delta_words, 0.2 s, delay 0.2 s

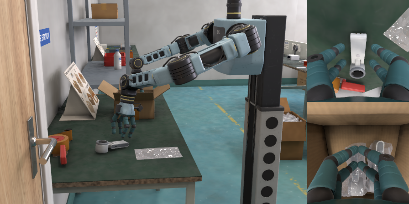R -96 503 1955, 0 99 -17, -100 0 -1, 0, tips 19 -5 131, 19 7 131, -19 7 132, -19 -8 132. L -140 516 1488, -17 97 -15, 64 0 -76, 48, tips 18 32 131, 19 -32 131, -19 -33 131, -19 32 131. Base. Camera 1328, 0 25 97, 100 1 0

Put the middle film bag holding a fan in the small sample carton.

R away 1t500493500i500504499m500505499r500496499 L down 23 near 4 cw 1 close 1t500500500i500500500m500500500r500500500 B500500500
